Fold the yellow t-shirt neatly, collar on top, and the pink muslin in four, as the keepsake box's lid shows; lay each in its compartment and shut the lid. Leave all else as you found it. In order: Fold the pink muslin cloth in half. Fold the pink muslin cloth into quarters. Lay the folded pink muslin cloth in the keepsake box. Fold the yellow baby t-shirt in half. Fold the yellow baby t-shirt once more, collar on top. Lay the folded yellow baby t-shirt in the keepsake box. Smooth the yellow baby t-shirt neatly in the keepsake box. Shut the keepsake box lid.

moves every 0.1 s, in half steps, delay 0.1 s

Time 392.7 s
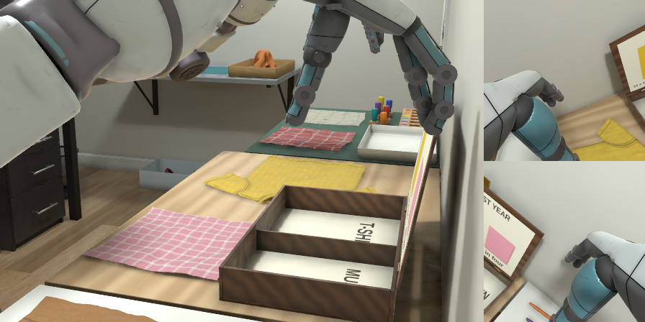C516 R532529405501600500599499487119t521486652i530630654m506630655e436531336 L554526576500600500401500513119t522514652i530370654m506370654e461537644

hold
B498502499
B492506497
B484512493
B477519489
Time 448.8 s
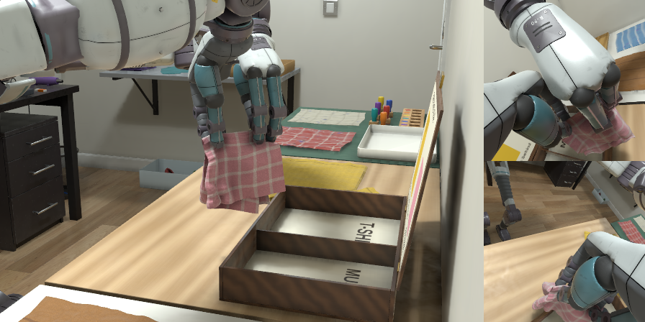C516 R489553478508598483471519594000t519546654i530563655m506564654e406518405 L507554484507598483471519594000t523447652i529429653m505438654e471530627

R526500471493480498500 L520498486493478498500
R526500473493480498500 L521498488493478498500
R525498474493480498500 L520498486492480496500
R525500474493480498500 L520502486494480496500
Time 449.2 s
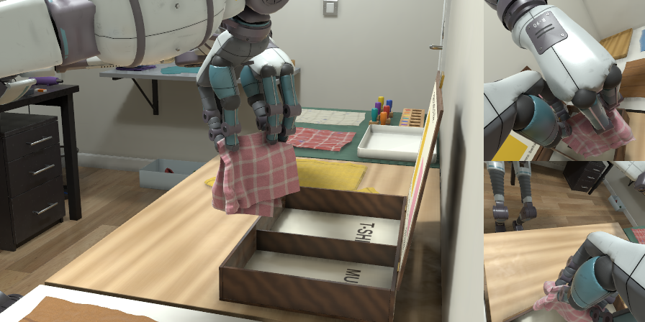C516 R495552471511597480456523587000t519546653i530563655m506564654e411517410 L512553480511597479456524586000t523447652i529429653m505439654e472529625

R525502476492480496500 L520502486494480496500
R527502475492480495500 L520500486494480496500
R527500475492482495500e510486516 L519500487493480494500
R527500475493482492500 L519502487493480492500
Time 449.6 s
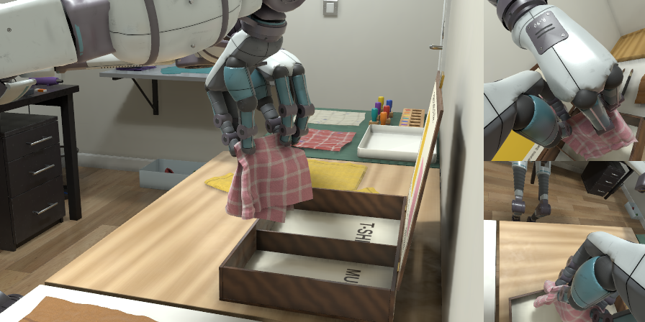C516 R501553466517596477444529578000t519546653i530563655m506564654e414515414 L517554477517596477445529578000t523447652i529429653m505439654e472529622

R527500475493480492500 L519502487493480492500
R527504475493480492500 L520506486495480493500
R530502476493480494500 L522502485495480493500
R530502476493482494500 L520502486495480493500
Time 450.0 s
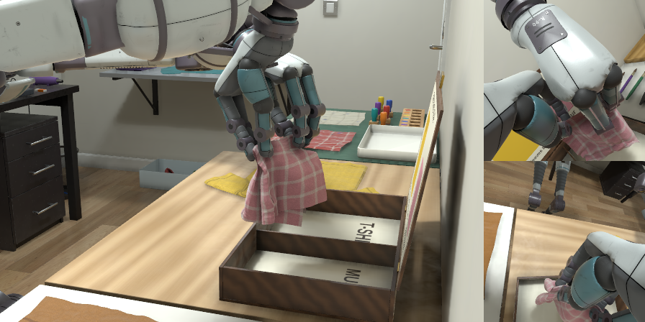C516 R507553461525594476436535568000t519546653i530563655m506564654e416514417 L521554474525594476436535568000t523447652i529429653m505439654e473531619

R530504476493482492500 L519502487493480492500
R530504476493480492500 L519504487493482492500
R530504476493480492500e509488512 L520506486495482491500
R532504476493480494500 L522504485495480493500
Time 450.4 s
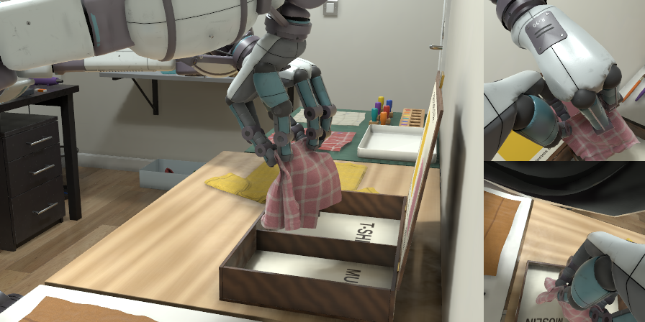C516 R513553456532592476429540558000t518546653i530563655m506564654e418514419 L525554471532591475430541558000t523447652i529429653m505439654e474533615

R532504477493482494500 L520504486495480493500e506506470
R530506478493482492500 L520506486493480494500e505506473
R531506480493480492500 L521506488493480492500
R532502482495480491500 L523502487495480491500
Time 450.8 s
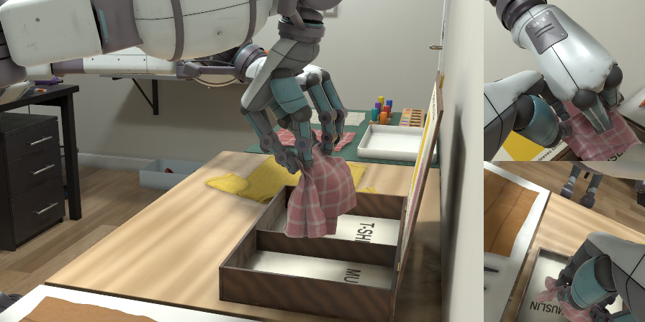C516 R521554451541588477423547544000t518547653i530563654m506564654e420513422 L531555468541588477424547544000t523447652i529429653m505439654e475536608

R530508483495482493500 L521508488495480493500
R532512482495484491500 L523514487495484493500
R532518484495488491500 L524518489497486491500
R533524486497490491500e504504505 L526524490497488491500
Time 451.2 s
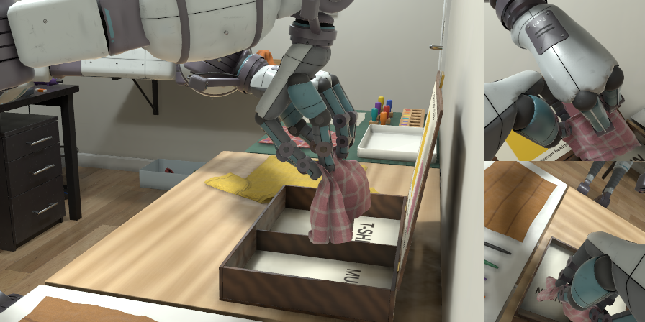C516 R528557448548585480422552534000t518547653i530563655m506564654e422514424 L536558466548585479422552533000t523447652i529429653m505439654e475539601

R531528486497488491500 L524530489497488491500
R527530488497488491500 L522532490497490492500
R524530489497490492500 L520530491497490492500e500516477
R520524491498494494500 L517524494500492494500
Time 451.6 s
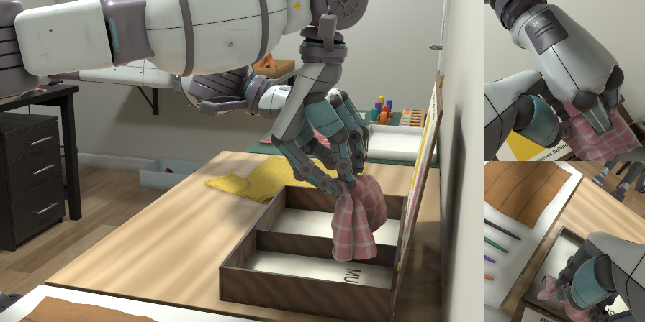C516 R534562445554582482422557527000t518547653i530563654m506564654e423515425 L540563464553583481422556527000t523447652i529429653m505439654e475543597

R517518494499496496500 L513520495500494494500
R509510497 L506510498
R502504499499498498500
hold
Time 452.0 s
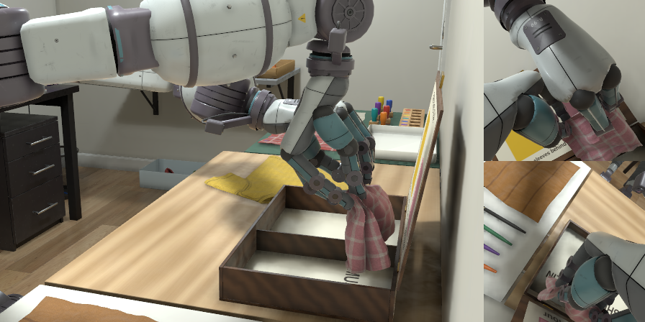C516 R537565444556581482422558524000t518547653i530563654m506564654e424518426 L543566463557581483423559524000t523447652i529429653m505439654e475545594

hold
L500500500
hold
hold
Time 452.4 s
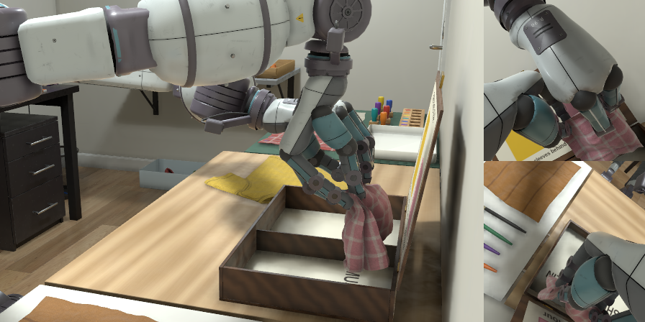C516 R537565444556581483423559524000t518547653i530563654m506564654e423518425 L542566463557581483423559524000t523447652i529429653m505439654e475545594

hold
hold
hold
hold
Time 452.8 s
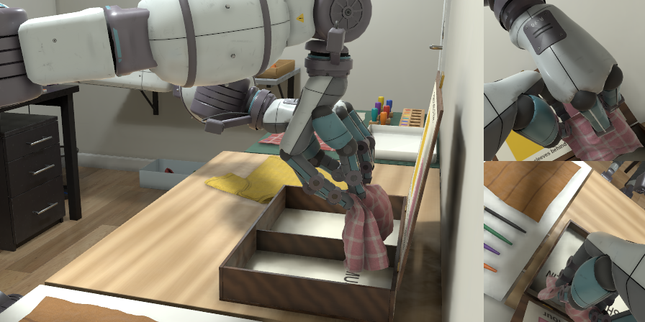C516 R537565444556581483423559524000t518547653i530563654m506564654e423518425 L542566463557581483423559524000t523447652i529429653m505439654e475545594

R499504498 L500504500
R499510498 L500510500
R499516498 L500516500499500503500
R500518500 L502518499
R500520500501500502500 L501520502
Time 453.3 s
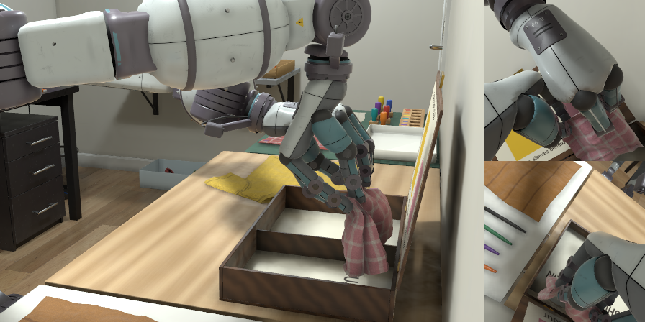C516 R537567444556581483423559524000t518547653i530563654m506564654e423519425 L542568463556581482423559524000t523447652i529429653m505439654e475547594

R500522500 L498524501
R498522501 L498524501501500502500e499506498
R497522499 L500522500e500504500
R497522499e499504496 L500518500e500504500
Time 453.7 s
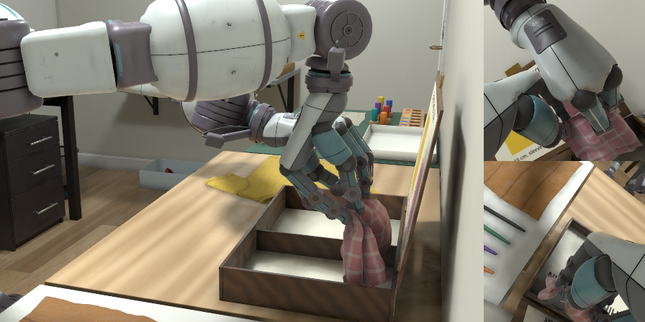C516 R537572444555581483422558524000t518547653i530563654m506564654e423522425 L542573463555582483422558524000t523447652i529429653m505439654e475549594

R497520499501500502500 L498522501
R496516501 L497518503501500502500
R494518502501500502500 L494518502
R490518502 L492516503
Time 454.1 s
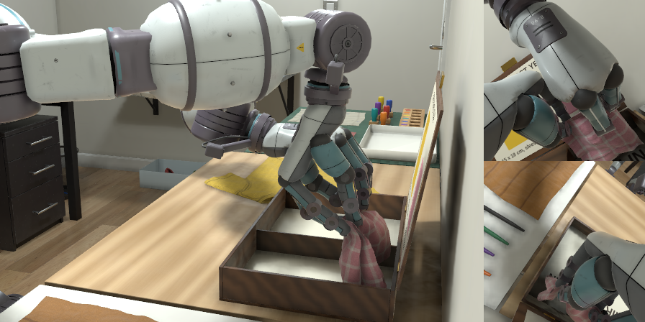C516 R536576444555582483422557524000t518547653i530563654m506564654e423523424 L542577463554582483422557525000t523447652i529429653m505439654e474551595

R488516502501500502500 L489516504
R484514504 L485516506501500502500
R482514504501500502500 L483516506
R482516504 L481514507501498502500
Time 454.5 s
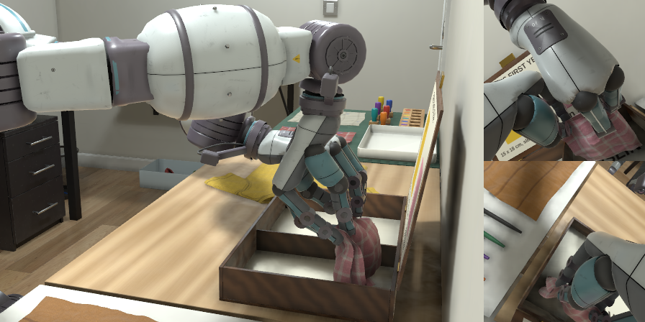C516 R533579445554582483421557524000t518547653i530563654m506564654e421525422 L539581464554583483421556525000t523447652i529429653m505439654e474553596

R481516505501500502500 L481514505e498502507
R481514505 L481514505499500503500
R479514506501500502500 L481514507
R479514506 L481514507501500502500
